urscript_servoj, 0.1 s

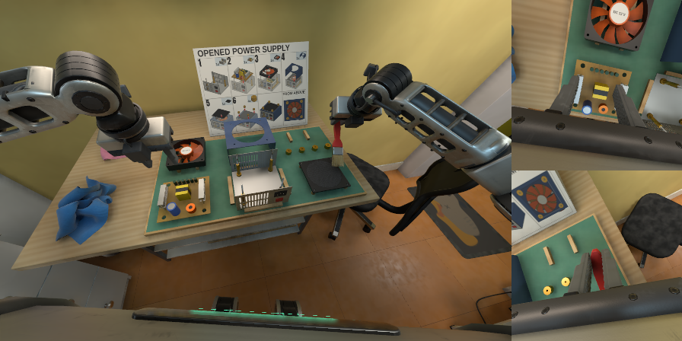R joints 59 44 -54 97 -137 78 44, 589 -237 134, 60 -1 -80, -1 -100 0, 16. L joints 80 65 -77 130 75 -93 -103, 383 246 151, 23 6 -97, 24 -97 -1, 51. Torso joints 452. Base. Head 3 51. Camera 116 3 459, 62 3 -78, 5 -100 0
servoj([1.0213, 0.7610, -0.9497, 1.6967, -2.3834, 1.3601, 0.7642]) # right
rq_move(217) # right
servoj([1.3990, 1.1290, -1.3491, 2.2648, 1.3170, -1.6224, -1.7927]) # left
rq_move(137) # left
set_torso([0.452])
set_base([0.000, 0.000, 0.0000])
set_head([0.0461, 0.8950])

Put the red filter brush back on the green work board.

servoj([1.0262, 0.7625, -0.9493, 1.6888, -2.3545, 1.3718, 0.7406]) # right
rq_move(255) # right
set_head([0.0450, 0.8947])
